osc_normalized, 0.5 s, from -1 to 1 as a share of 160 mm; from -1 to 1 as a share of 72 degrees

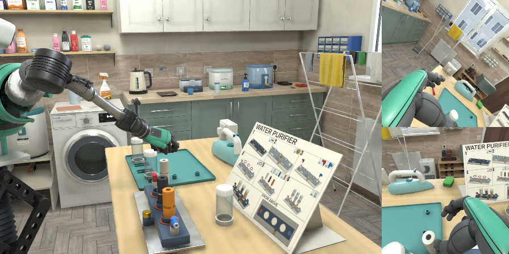R 394 -491 168, 53 33 -78, 54 -84 0, 47, tips 15 16 125, 24 78 125, 6 78 125, -10 40 66, -22 39 59. L 495 95 366, 1 -96 -27, -100 -4 8, 96, tips 15 12 123, 21 -106 124, 4 -106 125, -13 -107 122, -28 -104 102. Base. Camera -580 -1316 570, 79 56 -24, 58 -82 -2

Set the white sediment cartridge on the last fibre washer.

[0.180, 0.142, -0.129, -0.005, 0.010, 0.049, 0.02, 0.000, 0.000, 0.000, 0.000, 0.000, 0.000, 0.000, 0.000, 0.000, 0.000, 0.000, 0.000, 0.000, 0.000, 0.000, 0.000, 0.000, 0.000, 0.000, 0.000, 0.000, -1.00, 0.000, 0.000, 0.000, 0.000, 0.000, 0.000, 0.000, 0.000, 0.000, 0.000, 0.000, 0.000, 0.000, 0.000, 0.000, 0.000, 0.000, 0.000]
